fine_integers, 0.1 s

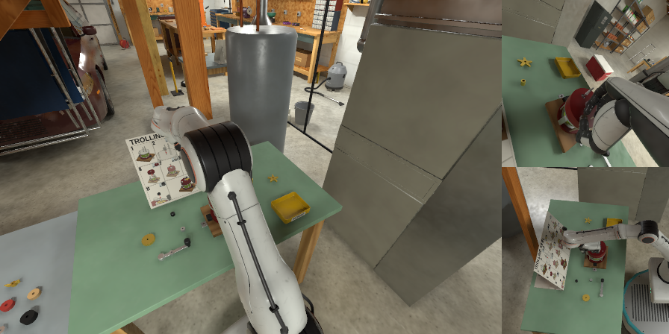R 579 -101 137, 0 1 -100, -86 -50 -1, 1, tips 25 49 155, 26 82 156, 9 62 98, -14 58 87, -30 57 79. Base. Camera 13 109 722, 64 -43 -63, -56 -83 0
57931,-10115,13738,-27114,15605,69,138,2470,4886,15496,2574,8158,15585,937,6152,9756,-1372,5831,8700,-3029,5690,7879,0,0,0

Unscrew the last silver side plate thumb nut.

57736,-10148,13606,-30483,8553,158,0,2529,5251,15334,2648,7989,15544,931,6159,9754,-1384,5852,8692,-2936,5658,7934,-2,1,2
